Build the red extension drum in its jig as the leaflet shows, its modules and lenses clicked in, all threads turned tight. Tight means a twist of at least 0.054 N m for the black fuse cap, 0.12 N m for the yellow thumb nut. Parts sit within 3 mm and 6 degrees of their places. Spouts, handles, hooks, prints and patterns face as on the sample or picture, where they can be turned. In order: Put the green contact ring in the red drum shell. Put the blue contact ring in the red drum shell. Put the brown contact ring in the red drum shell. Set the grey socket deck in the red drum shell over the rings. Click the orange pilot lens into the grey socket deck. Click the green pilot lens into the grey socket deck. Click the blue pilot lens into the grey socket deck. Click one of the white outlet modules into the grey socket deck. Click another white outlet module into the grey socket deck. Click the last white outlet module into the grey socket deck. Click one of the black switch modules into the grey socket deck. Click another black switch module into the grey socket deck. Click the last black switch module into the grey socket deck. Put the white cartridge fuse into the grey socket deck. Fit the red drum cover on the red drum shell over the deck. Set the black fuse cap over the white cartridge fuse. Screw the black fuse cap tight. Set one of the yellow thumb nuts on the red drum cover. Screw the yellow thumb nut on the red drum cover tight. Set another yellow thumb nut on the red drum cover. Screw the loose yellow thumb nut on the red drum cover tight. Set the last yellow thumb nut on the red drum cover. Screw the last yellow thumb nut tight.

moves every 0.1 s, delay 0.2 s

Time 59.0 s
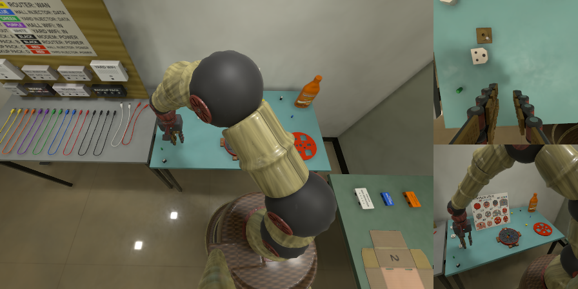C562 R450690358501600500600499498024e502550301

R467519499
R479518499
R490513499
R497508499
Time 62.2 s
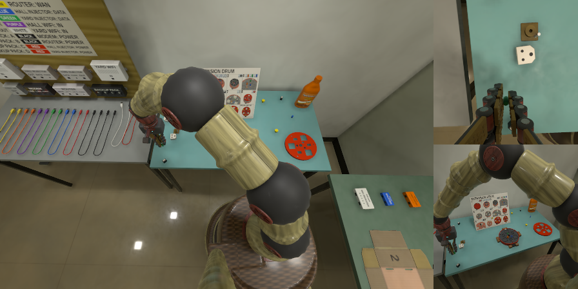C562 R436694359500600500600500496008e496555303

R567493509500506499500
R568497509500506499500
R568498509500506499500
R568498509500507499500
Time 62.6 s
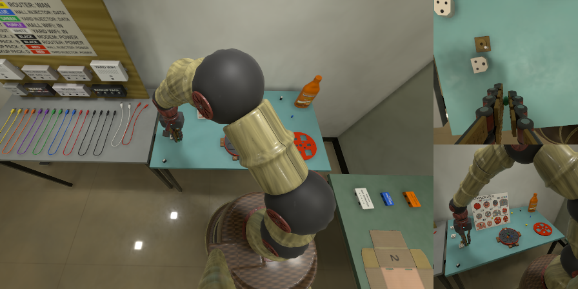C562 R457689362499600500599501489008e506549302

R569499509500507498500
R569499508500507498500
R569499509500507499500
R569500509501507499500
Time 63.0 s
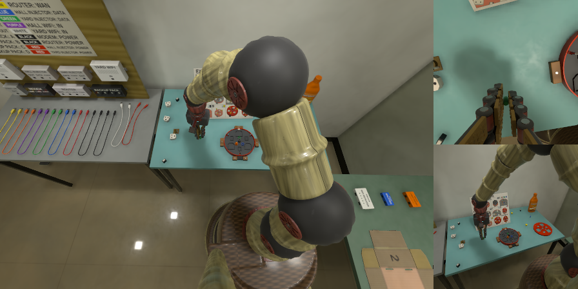C562 R484689365499600500598501480008e519544302

R568502509501507499500
R563504508500506498500
R555505507500505498500
R543508506500504499500
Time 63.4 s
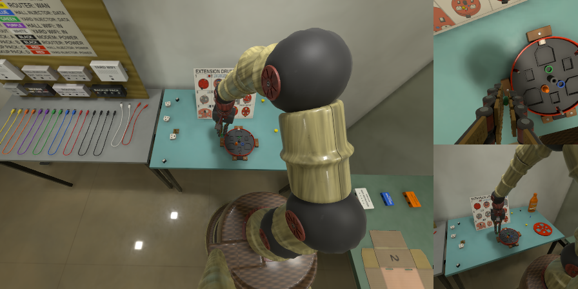C562 R511690368499600500596501471008e531542302

R531509504501504499500
R519508502
R509505501500502499500
R503502500
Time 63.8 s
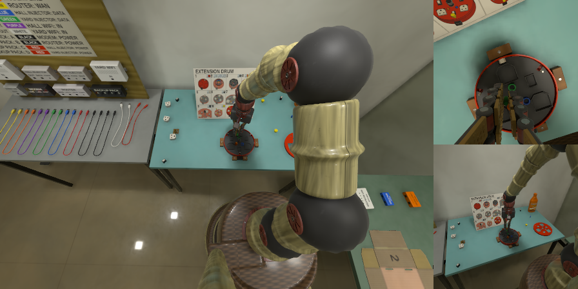C562 R529693370499600500594501465008e538544304

R501500500
hold
hold
R501500500
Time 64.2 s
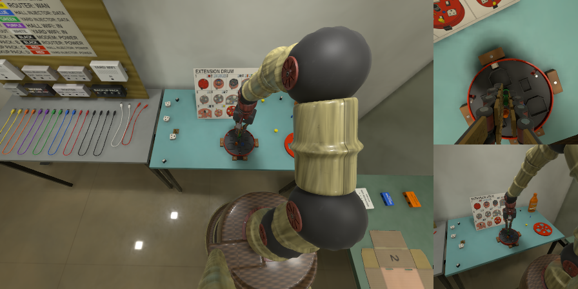C562 R531695370500600499593500463008e539544306

R501502500
R501506500
R501508500501499500500
R501509499
R500508499
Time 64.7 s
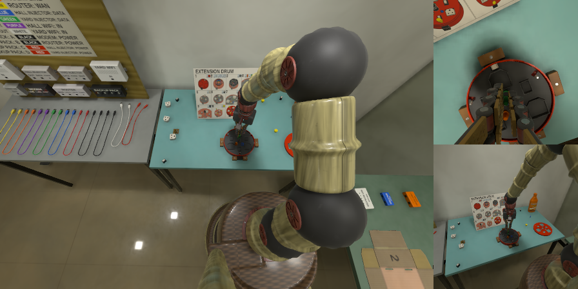C562 R531698371500600500593500463008e539546307

R500506499
R501505499
R501504499
R501504499
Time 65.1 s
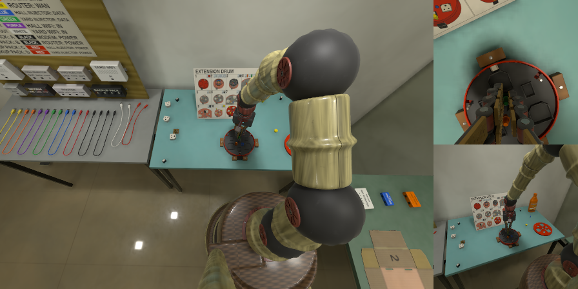C562 R531701371500600500593500464008e538547309

R501504500
R501506499
R501507499
R501509499
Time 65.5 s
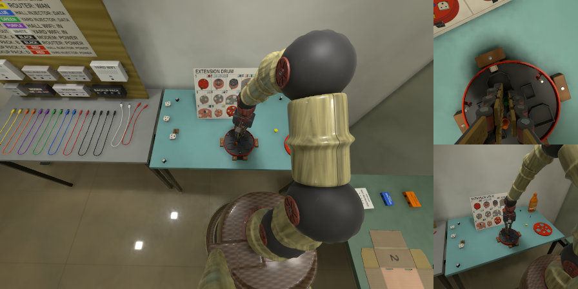C562 R531702371500600500593500464008e538548311

hold
hold
R501504499
R501500499501501500510
R501499499501501500506
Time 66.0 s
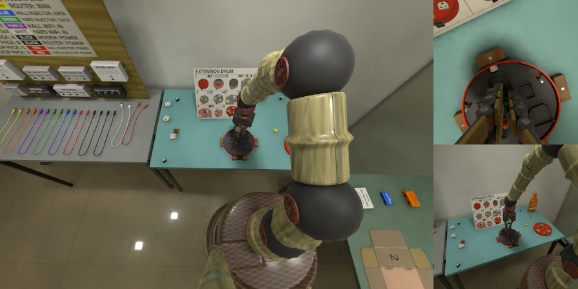C562 R531702372500600500593500464008e538549312

hold
hold
hold
hold
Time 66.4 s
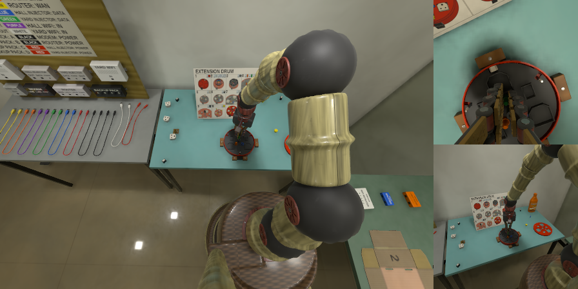C562 R531702371500600500593500463008e538548310

R500497499
R500495499
R501492499
R503486500
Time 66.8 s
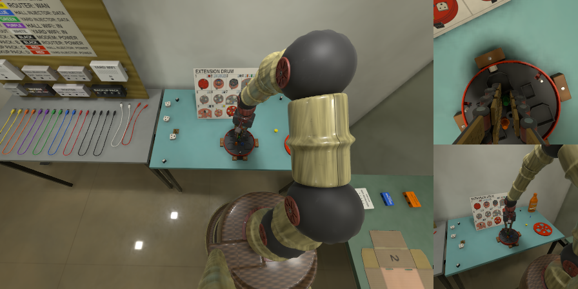C562 R531702371500600500593500463014e538548310

R506480502
R516476506
R527477511500500500510
R542482517
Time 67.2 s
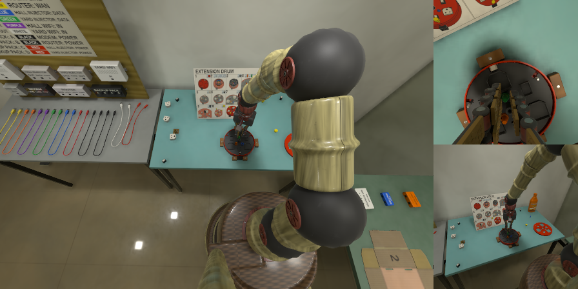C562 R532697371500600500593500463014e539546307

R552488523
R559494525
R560497526
R561498526
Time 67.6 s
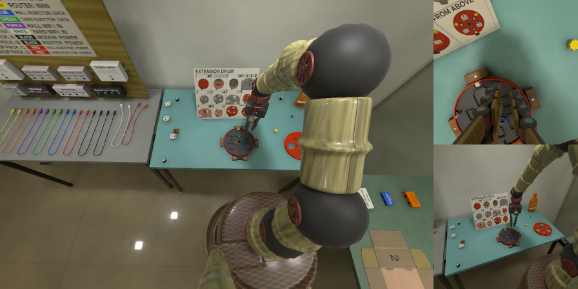C562 R547690378499600500593501463014e546544307

R561498526
R562500526
R561501526
R560503526
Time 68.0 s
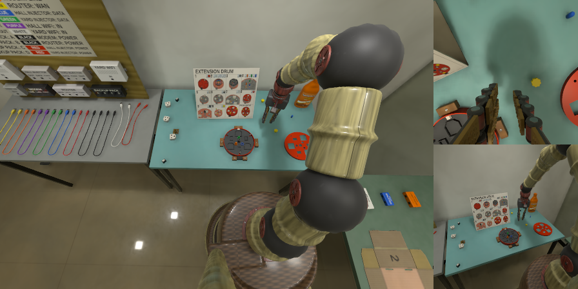C562 R571689388499600500593501463024e557548313

R558506525500500498500
R553511522
R544516518
R531519513
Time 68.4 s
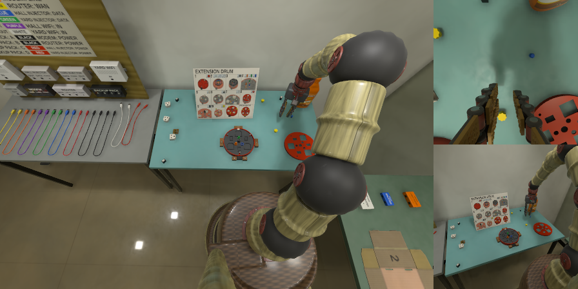C562 R595691398499600500593501463024e568556321

R518518508
R508513503
R502508501
hold
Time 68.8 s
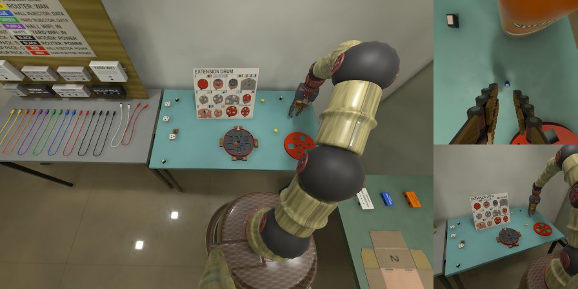C562 R609699403500600499593500463024e576565328

hold
hold
hold
hold
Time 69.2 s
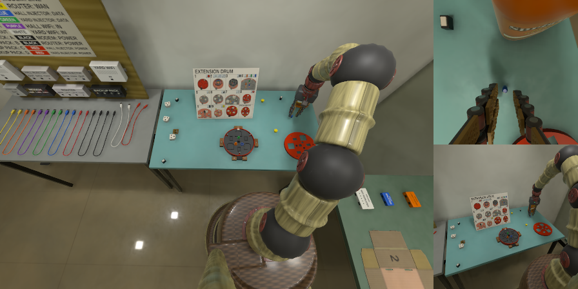C562 R610701404500600500593500463024e577566329

hold
R498498499
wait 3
R499500499
R499503498
R499508498
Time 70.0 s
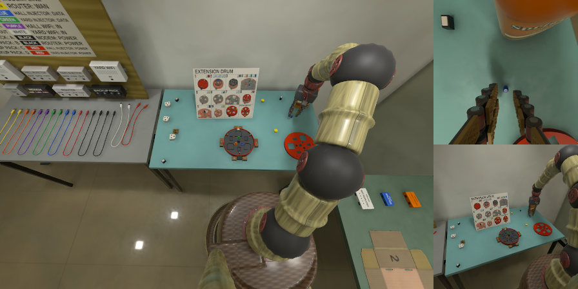C562 R610701404500600500593500463024e577566329

R499511498
R499510499
R499506500500500500476
hold
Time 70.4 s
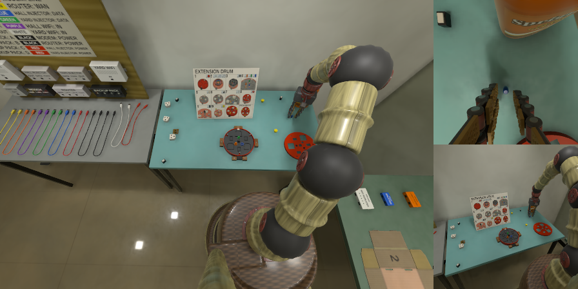C562 R610704404500600500593500463024e577568330

R499499499
hold
hold
hold
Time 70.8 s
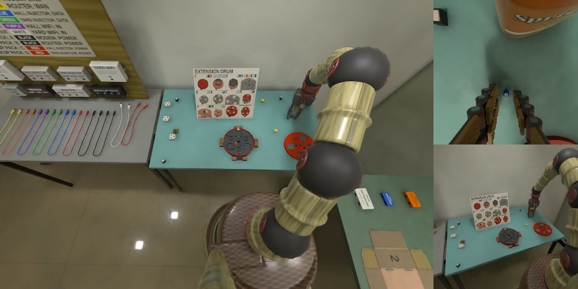C562 R609706404500600500593500463023e577569331

hold
hold
hold
hold
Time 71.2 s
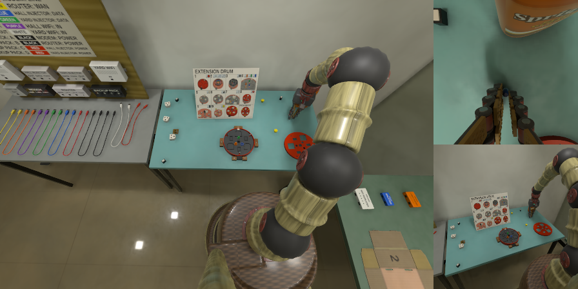C562 R609707404500600500593500463009e578569331

hold
R500495499
R500492499
R499484499
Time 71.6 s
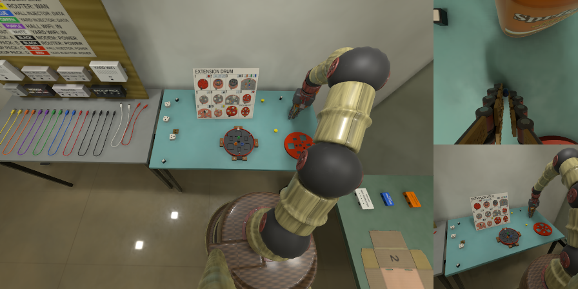C562 R609707404500600500593500463008e578569331

R496477497500499500500
R488470493500495500500
R478469485500491500500
R466472478500487500500
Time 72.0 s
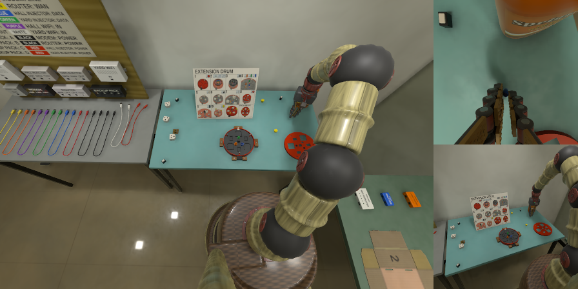C562 R609701403500600500593500464008e576566328

R456478471500483500500
R448486467499478500500
R445492464499475501500
R443496464499473501500
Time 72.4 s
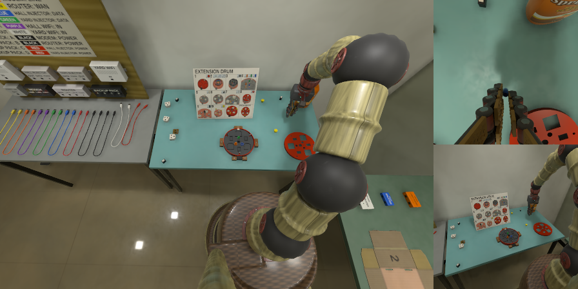C562 R597691396501600501598499480008e568555320

R443498463499472501500
R443499464499471500500
R444499463499471501500
R444500464499471501500
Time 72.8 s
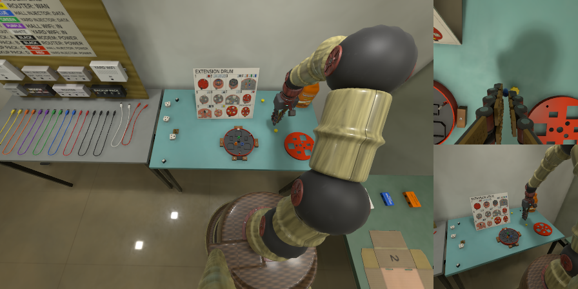C562 R574689382501600501599499517008e557546310

R445501465499472501500
R449504467499474501500
R455506471499476501500
R466509477499479501500
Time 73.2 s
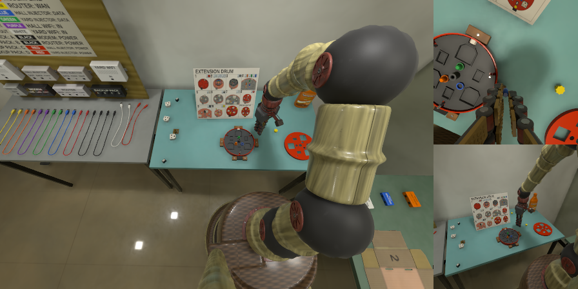C562 R552690369501600500584499554008e547541300

R476509484500482501500
R487508491500488502500
R494505495500493501500
hold
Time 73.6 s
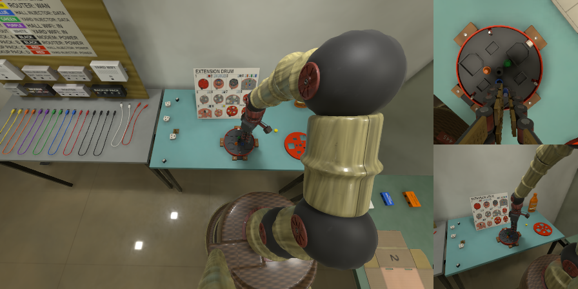C562 R537693360501600500564499577008e542540297

hold
hold
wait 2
R502499500
hold
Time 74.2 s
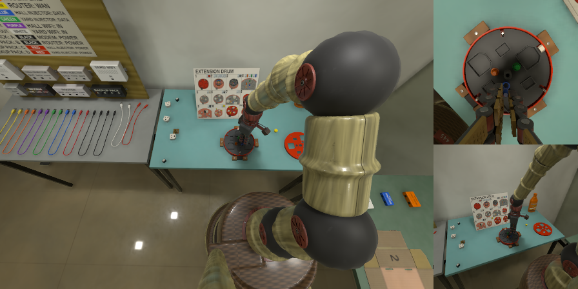C562 R535694359501600500560500580008e541541297

hold
R501499499
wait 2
R501500499
R501502499
R501505499
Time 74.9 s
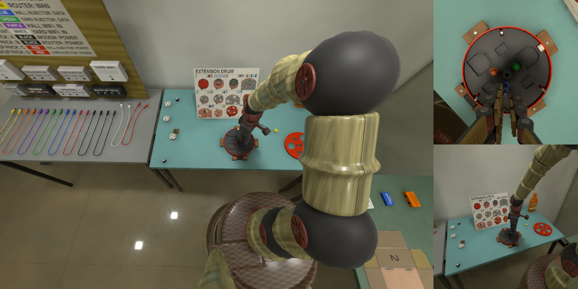C562 R536695359501600500560500580008e541541298

R501508499
R501509499
R501509499
R500507499500500501500
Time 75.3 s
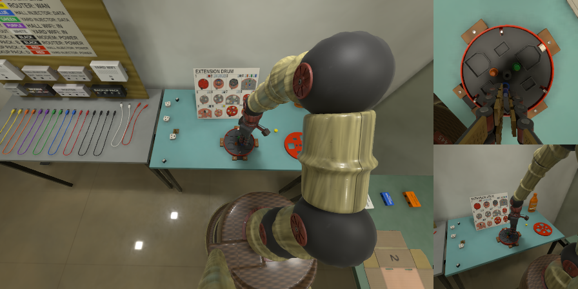C562 R536697359501600500560500580008e541542299

R500505499
R501504499
R501504499
R501505499
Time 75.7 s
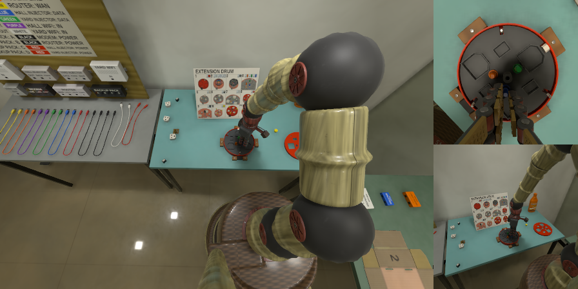C562 R536701359500600500560500580008e541544302

R501505499
R501507499
R501509499
hold
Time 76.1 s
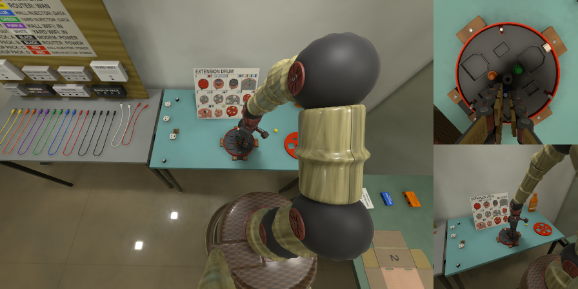C562 R536702359500600500560500580008e541545304

hold
R501504499
R501499499500500499510
R501498499500500499506
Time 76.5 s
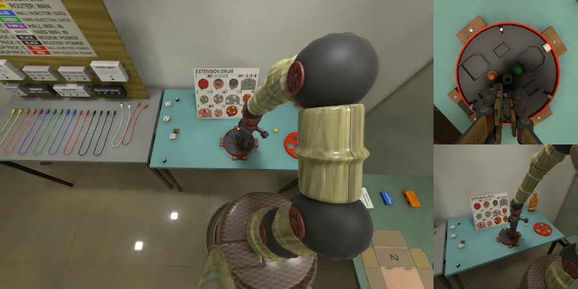C562 R536702360499600500559500580008e541545305

R501498498500500500500
hold
hold
hold
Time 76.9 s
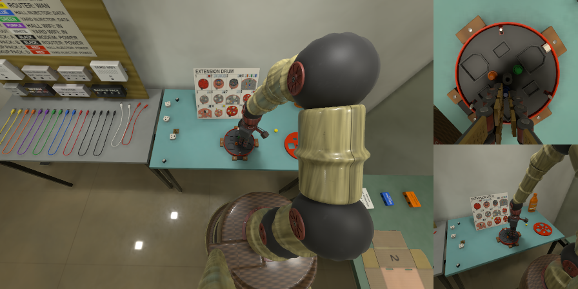C562 R536702359500600500559500580008e541545303

hold
R500496500
R500493500
R499486500
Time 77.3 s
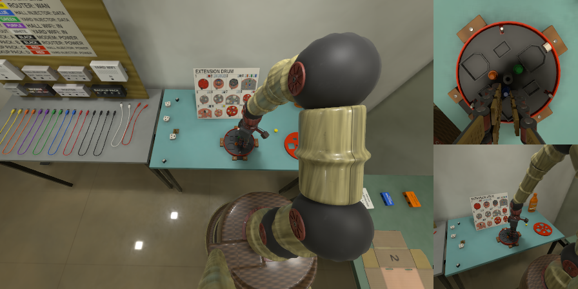C562 R536702358500600500559500580014e541545303

R497480500
R487476502500502500500
R475477503500504500532
R459482506500507500500
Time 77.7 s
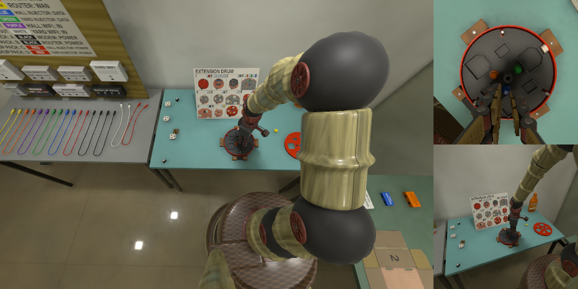C562 R535697359500600500559500580014e541542299

R447488507500510500500
R440493508500513500500
R438496508500514501500
R437498508500515502500
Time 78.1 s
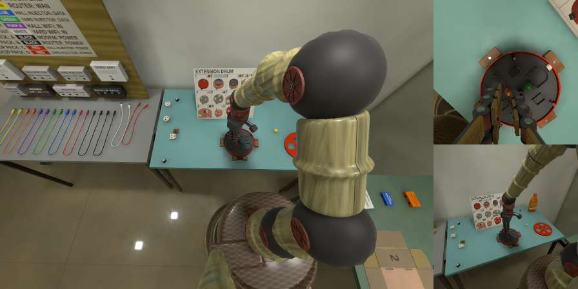C562 R520690361501600500567500575014e535540297

R436498509500517502500
R436498509500518501500
R436499509500518501500
R437500508500518501500
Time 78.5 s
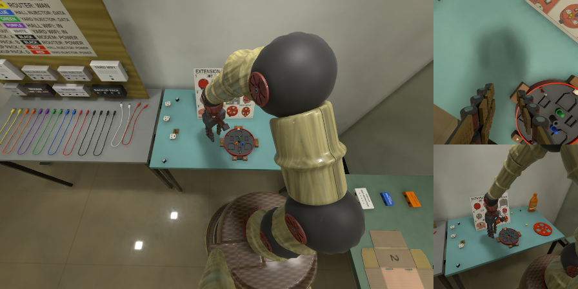C562 R495689365501600500581499559040e524543301

R437500509501518502500
R438502509501517502500
R440506508500516502500
R446512507500515501500
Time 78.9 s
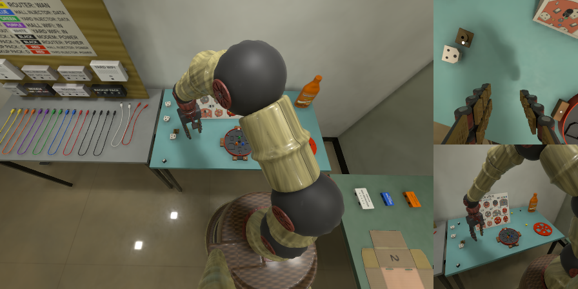C562 R469689369501600500593499537046e511549306

R455516506500514501500
R468518505501512501500
R481517503501510502500
R492513501501507502500
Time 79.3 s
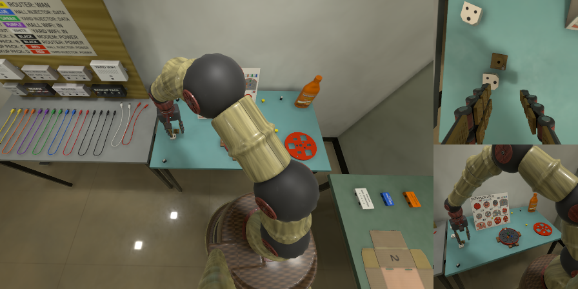C562 R447694373501600499599499516046e499558311

R498507500500504501500
R500502500500502501500
hold
hold
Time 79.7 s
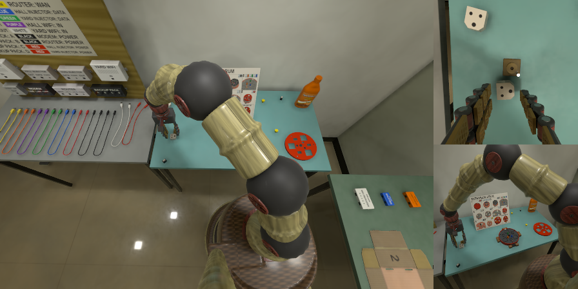C562 R442700374500600500600500506046e494563313

hold
R501501499
R501504500500499500500
R501509500
